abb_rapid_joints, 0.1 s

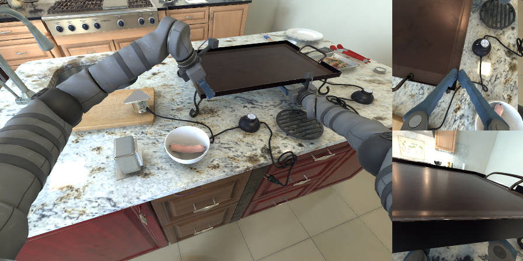R joints 75 26 -102 29 -99 -20 9, 925 -344 64, 98 17 -9, 19 -93 33, 69. L joints 79 25 -66 83 -130 94 -40, 660 26 133, 28 -41 -87, -90 -42 -9, 2. Camera 99 10 513, 69 8 -72, 12 -99 0
T_ROB_R: MoveAbsJ [74.5,25.8,-102.5,29.0,-99.0,-20.5,8.7], vmax, fine, tool0;
T_ROB_R: g_MoveTo 69.0;
T_ROB_L: MoveAbsJ [79.3,24.9,-65.5,83.5,-130.0,93.7,-39.9], vmax, fine, tool0;
T_ROB_L: g_MoveTo 2.0;

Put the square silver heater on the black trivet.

T_ROB_R: MoveAbsJ [76.5,26.8,-109.7,31.0,-105.1,-26.1,22.2], vmax, fine, tool0;
T_ROB_R: g_MoveTo 68.4;
T_ROB_L: MoveAbsJ [78.6,24.4,-65.7,83.2,-130.3,93.0,-39.6], vmax, fine, tool0;
T_ROB_L: g_MoveTo 0.0;
